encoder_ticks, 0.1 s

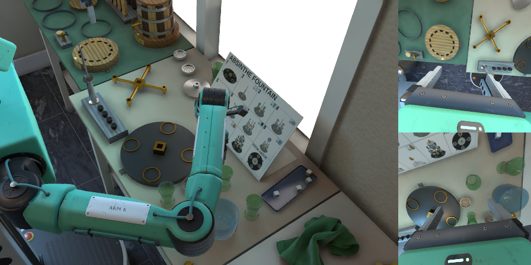R joints 94 42 -88 99 -86 94 -123, 601 -204 187, 0 0 -100, 0 -100 0, 110. L joints -3 114 16 110 117 -93 25, 445 474 327, 0 0 -100, 0 -100 0, 110. Torso joints 585. Base. Camera 197 -875 1174, 31 57 -76, 89 -46 1
3115,2526,1052,3171,1065,3122,647,110,2008,3342,2235,3302,3375,993,2334,110,585,0,0,2048

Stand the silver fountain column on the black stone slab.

3102,2543,1047,3171,1051,3112,630,110,2008,3343,2235,3301,3375,993,2333,110,586,0,0,2048
